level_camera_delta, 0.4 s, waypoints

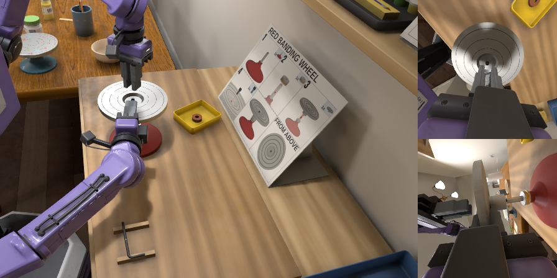R -151 577 741, -7 -1 100, -1 100 1, 16. L -151 521 777, -1 100 0, 91 1 -42, 14. Camera 1551, 6 67 74, 100 -8 0

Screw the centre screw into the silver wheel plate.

R499506501502500500484 L500499500501414499500
